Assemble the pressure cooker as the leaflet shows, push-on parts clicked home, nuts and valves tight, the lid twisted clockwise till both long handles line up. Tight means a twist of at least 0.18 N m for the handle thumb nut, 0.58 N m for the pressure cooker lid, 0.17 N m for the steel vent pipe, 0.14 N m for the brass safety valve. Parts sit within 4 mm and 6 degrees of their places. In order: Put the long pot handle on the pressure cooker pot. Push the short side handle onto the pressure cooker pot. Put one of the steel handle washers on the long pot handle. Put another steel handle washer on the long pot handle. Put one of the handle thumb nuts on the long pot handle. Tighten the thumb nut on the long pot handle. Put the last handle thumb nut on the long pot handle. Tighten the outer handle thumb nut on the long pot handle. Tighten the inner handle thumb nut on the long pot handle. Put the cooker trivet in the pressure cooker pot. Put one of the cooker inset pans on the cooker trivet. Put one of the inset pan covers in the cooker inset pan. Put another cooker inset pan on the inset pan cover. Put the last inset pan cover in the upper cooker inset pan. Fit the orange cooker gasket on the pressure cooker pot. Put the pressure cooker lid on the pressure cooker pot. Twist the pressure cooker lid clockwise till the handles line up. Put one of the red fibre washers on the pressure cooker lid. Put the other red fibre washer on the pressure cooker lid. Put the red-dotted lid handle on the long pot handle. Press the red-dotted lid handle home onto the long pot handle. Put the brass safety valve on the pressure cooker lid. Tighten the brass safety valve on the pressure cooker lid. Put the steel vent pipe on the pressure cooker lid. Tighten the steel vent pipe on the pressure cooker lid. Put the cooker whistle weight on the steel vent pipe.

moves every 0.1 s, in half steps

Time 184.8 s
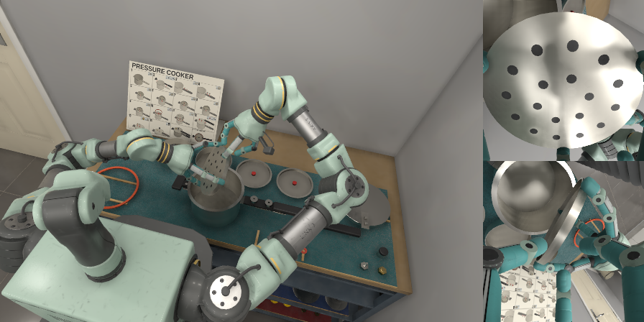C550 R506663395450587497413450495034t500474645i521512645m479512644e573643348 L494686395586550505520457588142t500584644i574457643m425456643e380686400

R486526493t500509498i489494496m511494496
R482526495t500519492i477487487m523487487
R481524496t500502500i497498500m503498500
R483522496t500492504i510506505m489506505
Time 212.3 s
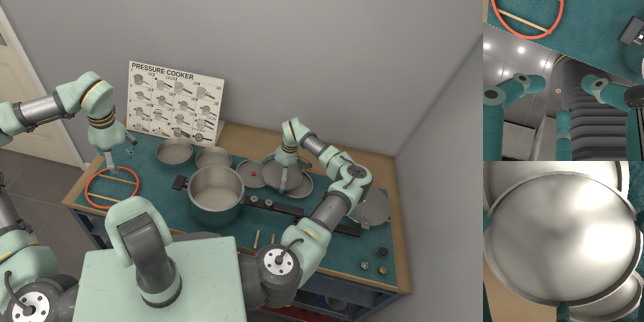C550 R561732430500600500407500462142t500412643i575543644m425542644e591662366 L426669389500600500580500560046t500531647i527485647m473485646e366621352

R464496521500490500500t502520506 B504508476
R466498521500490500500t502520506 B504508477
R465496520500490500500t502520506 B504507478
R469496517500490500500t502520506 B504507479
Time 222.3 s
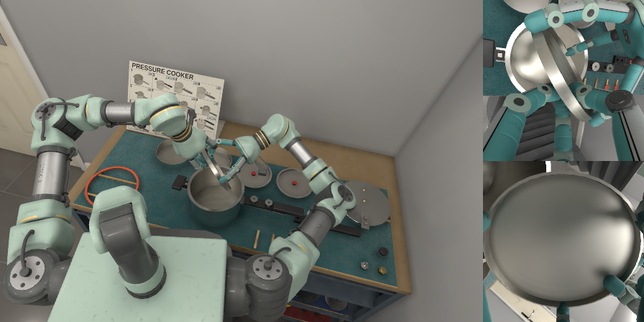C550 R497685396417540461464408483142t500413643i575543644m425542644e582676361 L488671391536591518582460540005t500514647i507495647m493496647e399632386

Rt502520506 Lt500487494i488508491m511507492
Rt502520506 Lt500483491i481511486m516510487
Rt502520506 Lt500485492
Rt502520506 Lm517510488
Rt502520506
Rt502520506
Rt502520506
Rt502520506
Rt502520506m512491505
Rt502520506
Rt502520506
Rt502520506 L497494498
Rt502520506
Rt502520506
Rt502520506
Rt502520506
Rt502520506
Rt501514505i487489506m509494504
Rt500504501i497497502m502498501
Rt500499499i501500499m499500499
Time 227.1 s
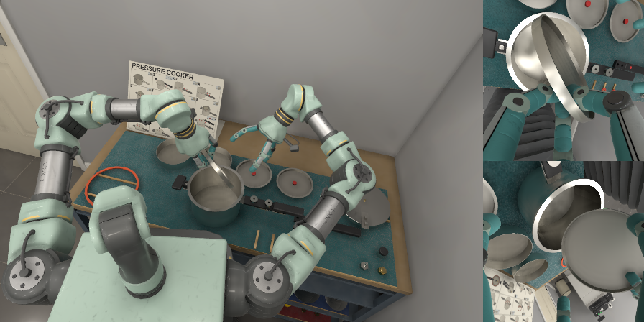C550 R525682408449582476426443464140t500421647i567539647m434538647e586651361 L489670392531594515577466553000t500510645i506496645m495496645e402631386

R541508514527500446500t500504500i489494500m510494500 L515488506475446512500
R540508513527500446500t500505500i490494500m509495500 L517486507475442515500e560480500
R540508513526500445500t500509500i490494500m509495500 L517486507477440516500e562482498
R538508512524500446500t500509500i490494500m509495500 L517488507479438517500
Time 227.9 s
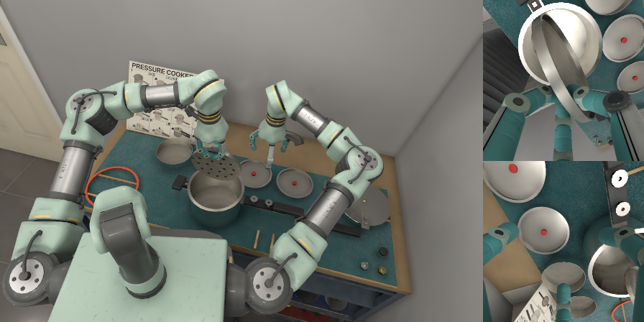C550 R539686413499600500410499457091t500440647i542525647m456526647e585638360 L495667395507600501520498598000t500510645i506496645m495496645e422623385

Rt500509500i490494500m510494500 L503496507481436499500
Rt500509500i490494500m510494500 L498498506479436495500
Rt500509500i489494500m511494500 L493502507476438489500
Rt500509500i489494500m511494500 L488504507474440485500
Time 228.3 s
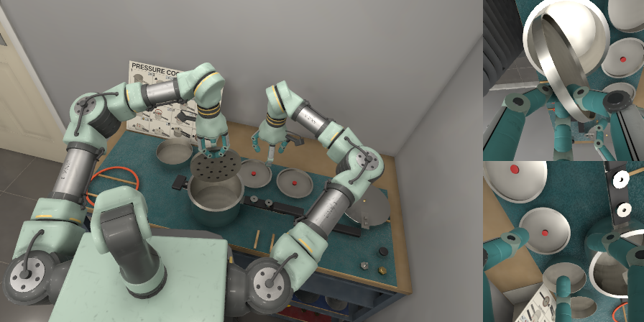C550 R539686413499600500410500457065t500452647i530518647m468519647e585638360 L495667396512599491481512598000t500510645i506496645m495496645e422627386

Rt500511500i490494500m511494500 L488504504472442484500
Rt500512500i495497500m505497500 L488504504470442484500
Rt500513499i497498499m505497499 L488504504469442486500e474564514
Rt500513499 L487506505466444486500
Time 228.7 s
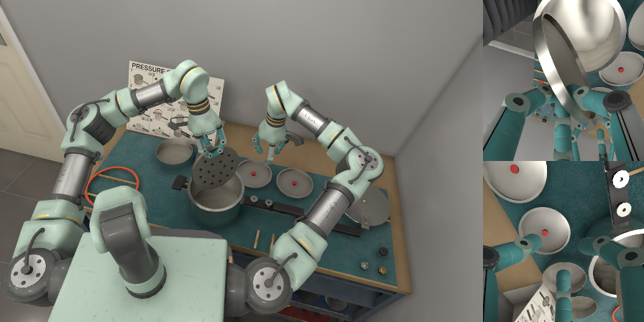C550 R539686413499600500410500457043t500466647i523513646m476514647e585638360 L493668397527594479450532581000t500510645i506496645m495496645e416637389

Rt500503499i495497499m506497498 L488506504466448489500
Rt500505498i490494497m511494496 L489504505467452492500
Rt500501500i500500501m501500500 L492502502473462494500
Rt500507499i496497498m505497498 L493500500481474496500
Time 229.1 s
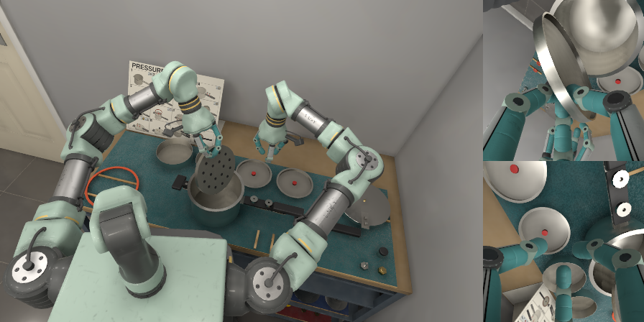C550 R539686413499600500410499457031t500472646i518511645m482511645e585638360 L492670398538588471433548556000t500510645i506496645m495496645e412647390

Rt500500501i506503501m495503502 L494500498489486498500
Rt500501500i500500499m500500501 L497498498
Rt500500501i505503502m495503502
hold
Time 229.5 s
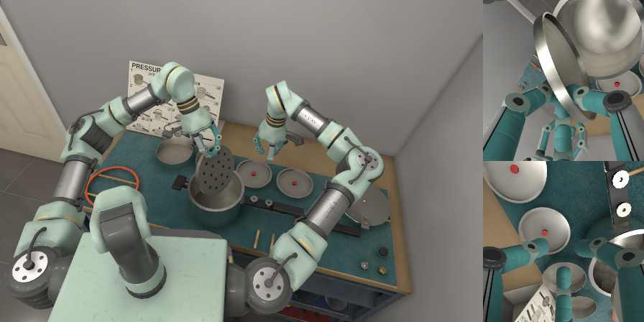C550 R539686413499600500410499457033t500474646i521512646m480512646e585638360 L492670398540587470431550552000t500510645i506496645m495496645e411649390

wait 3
L498498496
hold
hold
L499512497499500497500
L499526497498500496500
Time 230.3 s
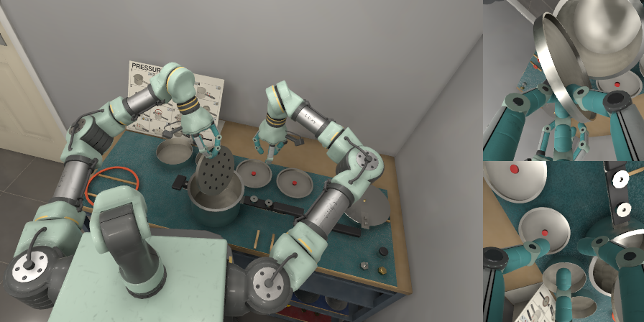C550 R539686413499600500410499457036t500474646i523513647m478513646e585638360 L492670398540587470431550552000t500510645i506496645m495496645e411649390

L499546497495500494500
L498554499496500492500
L499560497494500491500
L499560497494500491500
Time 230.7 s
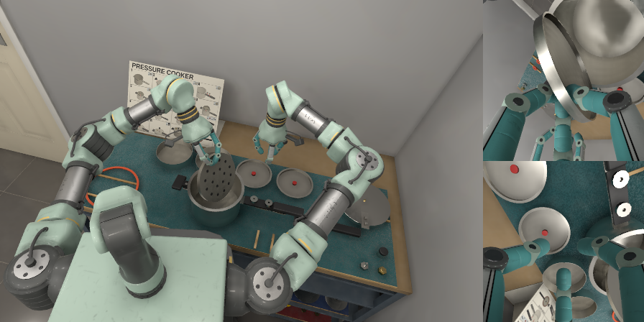C550 R539686413499600500410499457036t500474646i523513647m478513646e585638360 L493680398543584467433554551000t500510645i506496645m495496645e409659390

L499560497494500491500
L498562496496500492500
L501562496496500492500
L501560496
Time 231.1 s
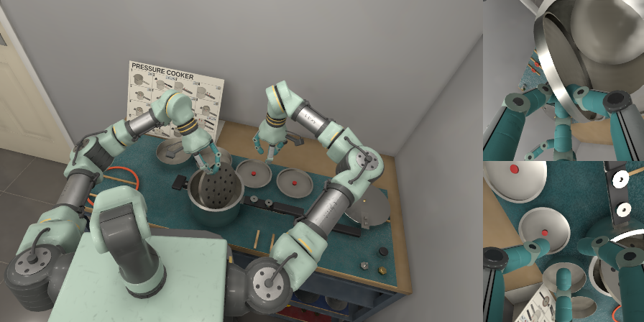C550 R539686413499600500410499457036t500474646i523513647m478513646e585638360 L493691398547580464436559549000t500510645i506496645m495496645e407669388

L501560496496500495500
L501558496496500495500e501550488
L499550494e503548488
L501538496498500496500e504534491
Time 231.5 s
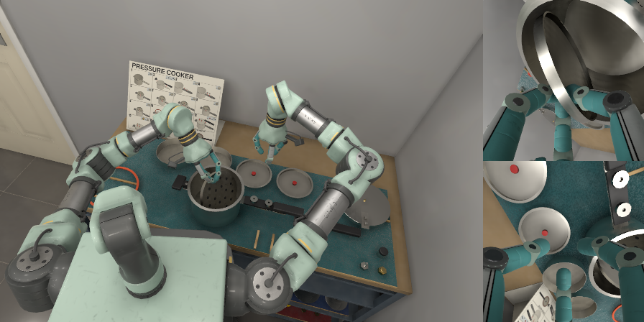C550 R539686413499600500410499457036t500474646i523513647m478513646e585638360 L494702397549578462438562547000t500510645i506496645m495496645e406678386

L501526496
L501520496
hold
L497502498
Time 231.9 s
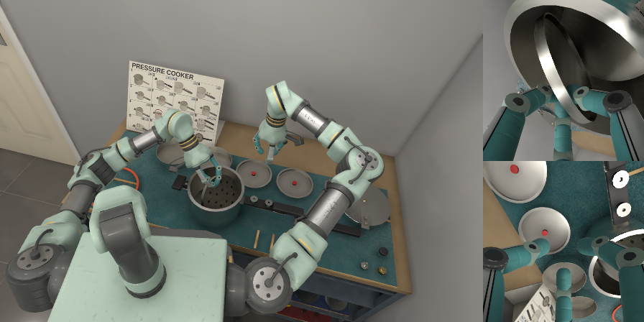C550 R539686413499600500410499457036t500474646i523513647m478513646e585638360 L494706397550578462438563547000t500510645i506496645m495496645e406681385

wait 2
L499498497
L499500497502500501500t500490495i487508491m513508491
L499500497504500505500t500497498i495503497m504503497
L499502497508500510500t500501500i501500500m499500500
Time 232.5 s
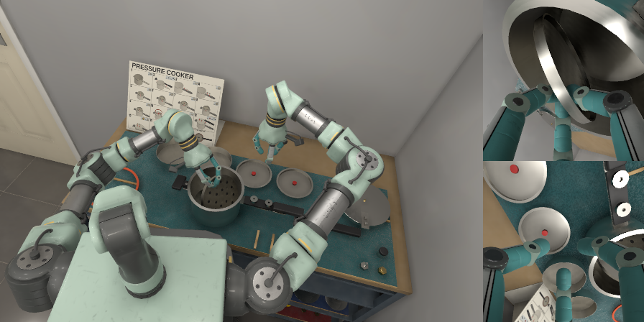C550 R539686413499600500410499457036t500474646i523513647m478513646e585638360 L494707397550578462438562548000t500510645i506496646m494496646e406680385

L499504497511500515500t500502500i502499500m498499500
L497506498515500520500t500503500i503498500m497498500
L496506499517500524500t500504500i503498500m497498500
L496506499519500525500t500512500i511494500m489494500
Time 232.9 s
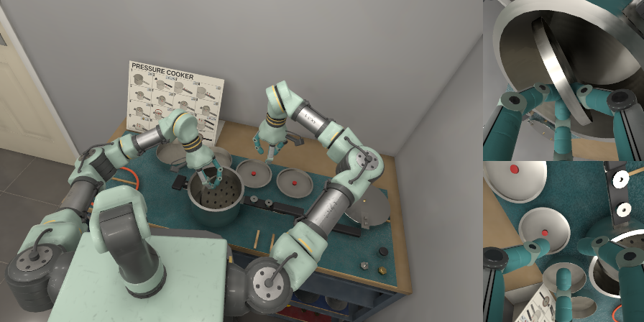C550 R539686413499600500410499457036t500474646i523513647m478513646e585638360 L493708398540586469431551552008t500515646i509494646m492494646e408676387

L497506498519500525500t500513501m489494501
L497506498517500521500t500511501i509495501
L496504499515500517500t500506500
L497504501511500512500t500503500
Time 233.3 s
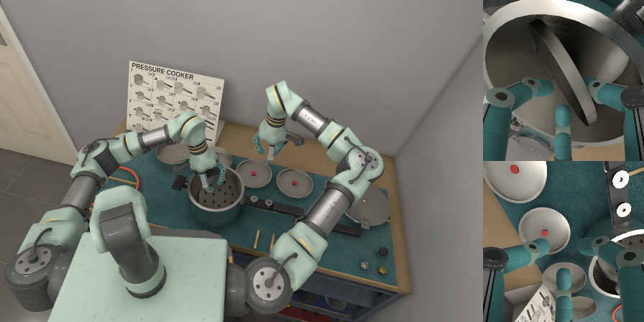C550 R539686413499600500410499457036t500474646i523513647m478513646e585638360 L493710398528594479425535557032t500528647i519489646m481488647e411670388

Lt500501500m499500500
Lt500499500
Lt500498500
Lt500497500
Lt500497500
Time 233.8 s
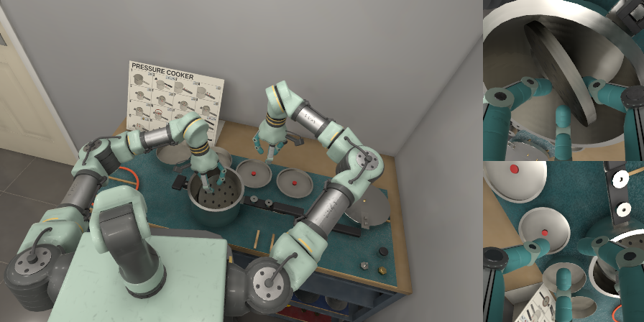C550 R539686413499600500410499457036t500474646i523513647m478513646e585638360 L493711398525595481424531558033t500528647i520488647m480488647e412669389

L498498496t500504500i506497500m494497500
L498500496502500504500t500514500i512493500m488493500
L498506496504500508500t500516499
L499510497508500513500t500513499i508496500
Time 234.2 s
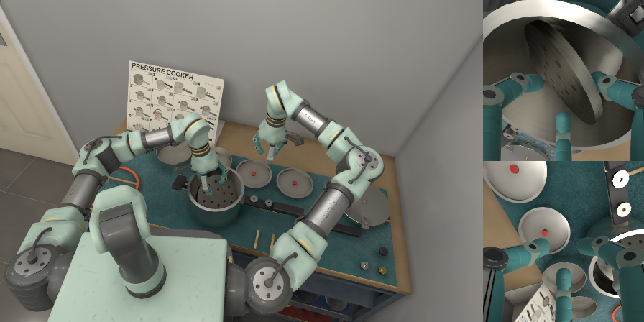C550 R539686413499600500410499457036t500474646i523513647m478513646e585638360 L493712398522596483424528558058t500541646i530483647m470483647e413669389

L501516496511500515500t500507499
L501518496513500516500t500502500
L501522496515500517500t500499500m499500500
L499520497515500517500t500497500
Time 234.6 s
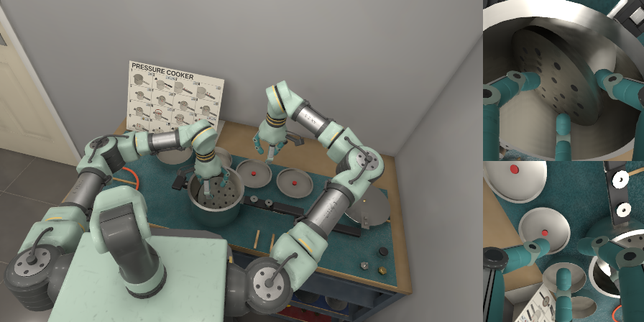C550 R539686413499600500410499457036t500474646i523513647m478513646e585638360 L493715398512599491421515560063t500545646i532482647m468482647e417666389

L499518497513500516500t500497500
L499514497509500511500t500496500
L499510497506500509500t500496500
Lt500496500
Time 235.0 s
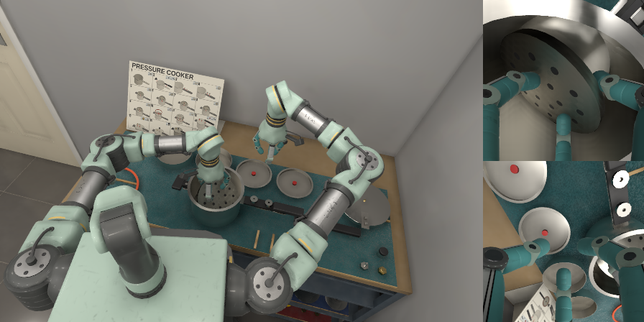C550 R539686413499600500410499457036t500474646i523513647m478513646e585638360 L493718398504600497421506561061t500541646i532482647m468482647e420665389

hold
Li496502499m504502499
Lt500489498i485508496m514508496
Lt500481495i476513490m524514490
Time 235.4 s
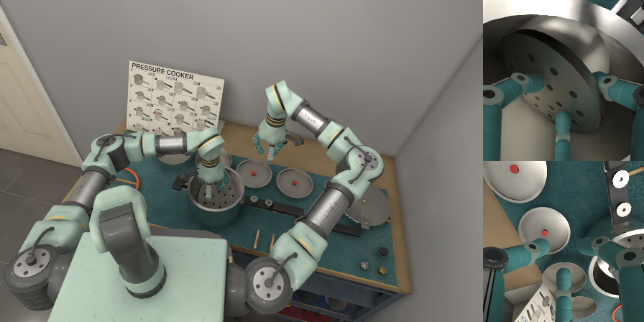C550 R539686413499600500410499457036t500474646i523513647m478513646e585638360 L493718398504600497421505561048t500538646i524486645m475484645e421664389

Lt500480494i478513489m523514489
L498502496502500501500t500490497i494504497m507508496
L499508494502500504500t500507501i518492506m483493506
L501514496504500505500t500517502i533484509m467484509
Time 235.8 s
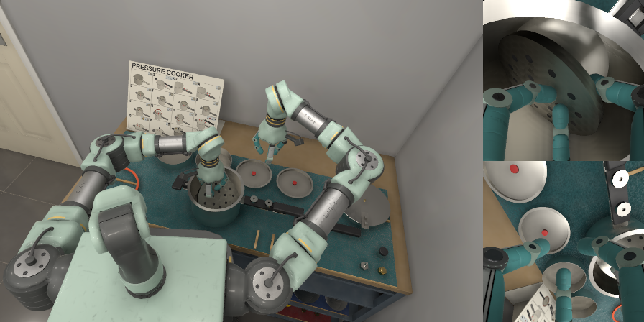C550 R539686413499600500410500457036t500474646i523513647m478513646e585638360 L493719398504600497421505561039t500538646i519488642m483486642e421664389

L502516494504500508500t500517502i534483507m465484508
L499518497506500509500t500513500i520489502m472488502
L497520501506500509500t500509500i508496500m490496500
L497518501505500506500m499500500
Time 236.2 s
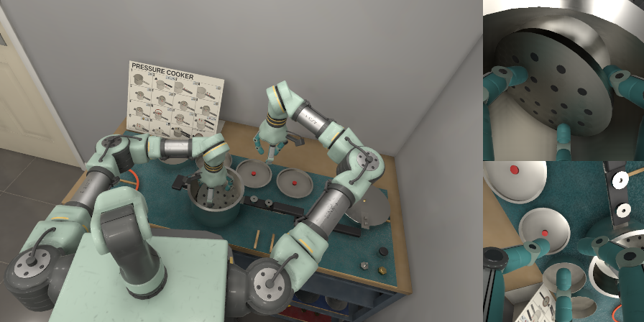C550 R540686413499600500410499457036t500474646i523513647m478513646e585638360 L493722397498600501421498561091t500555647i544475647m453473647e424664389

L494516501505500503500
L494514501503500502500t500500499
L494512501t500498500i496502500m504502500
Lt500484499i482510497m518510497
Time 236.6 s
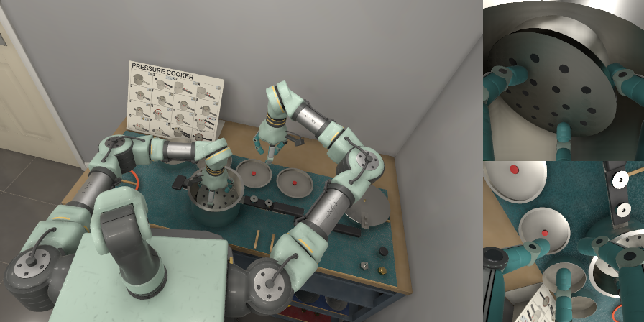C550 R539686413499600500410499457036t500474646i523513647m478513646e585638360 L493724398495600504421494561091t500557647i544475647m455474647e426665389

Lt500472496i469518491m531518492
Lt500468494i467520488m534520489
Lt500476497i484511496m516512496
Lt500485498i506498504m495500503
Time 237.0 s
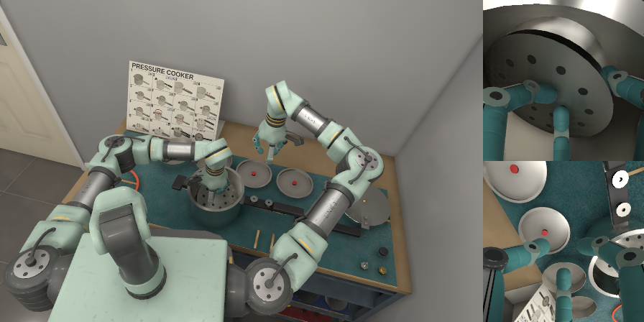C550 R539686413499600500410499457036t500474646i523513647m478513646e585638360 L493724398495600505421493561042t500552647i514491638m485488639e426664389

L497504498497500498500t500492499i519490509m481492508
L496498499497500501500t500495499i522489508m478490507
L494490501501500503500t500496499i520490506m479491506
L491484503504498505500t500496499i517493504m482493504
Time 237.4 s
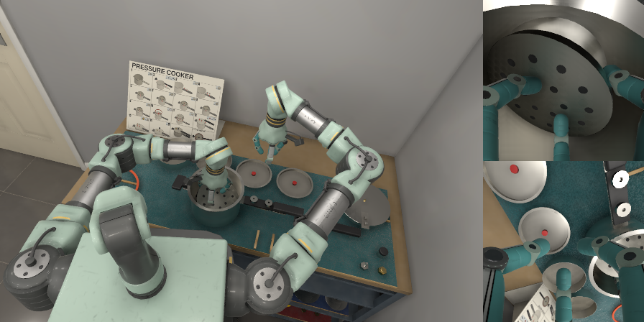C550 R539686413499600500410499457036t500474646i523513647m478513646e585638360 L493723398494600505421492561070t500553647i531480645m468478645e426664389

L489482505505498506500t500498499i512496502m487496502
L491478503i507498501m492498501
L494476501t500496500i499501500m501502500
L499476497497500498500t500501500i505497500m497498500
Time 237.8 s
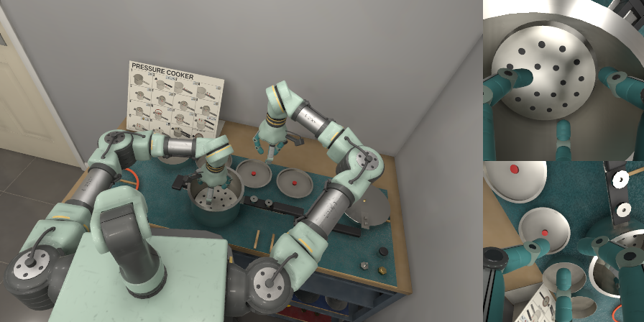C550 R539686413499600500410499457036t500474646i523513647m478513646e585638360 L492720399491599507421489560078t500549647i539478646m460477646e427660389

L506480492495500494500t500501500m497498500
L510482490492500490500
L512484486492500490500
L511486488492500490500
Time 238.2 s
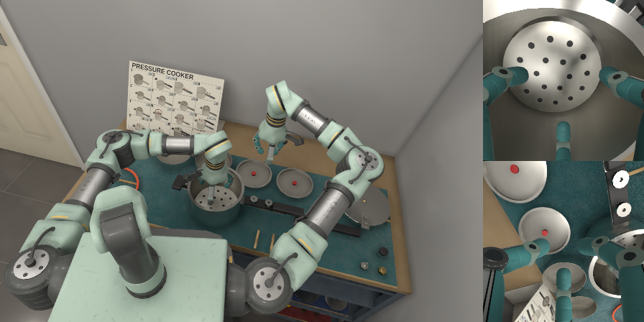C550 R539686413499600500410499457036t500474646i523513647m478513646e585638360 L494717397496600502421496561085t500551647i544475646m456475646e426660389

L511486488494500491500
hold
hold
hold
L499482497
